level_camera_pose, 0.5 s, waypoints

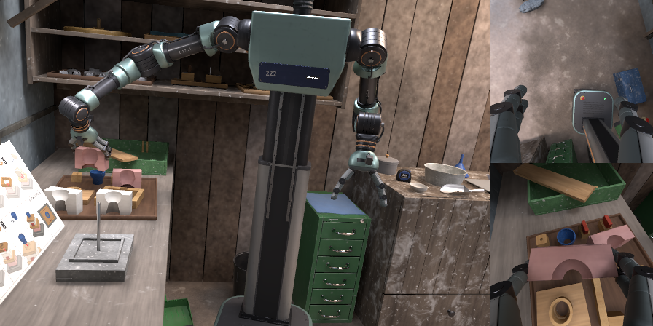R -532 416 1476, 1 78 63, 100 1 -3, 104, tips 0 -61 146, 12 60 147, -12 60 147. L 392 400 1186, -4 95 -30, -99 0 15, 126, tips 0 75 145, 12 -74 147, -12 -74 147. Base. Camera 1377, 3 26 96, 100 -10 0
R367604619501578563600501497104t500500500i500500500m500500500 L598600546496595470401500515126t500500500i500500500m500500500 B500500500

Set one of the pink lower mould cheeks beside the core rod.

R402602594534578553584500446089t500529500i500476501m500476501 L598600546495595471401500515126
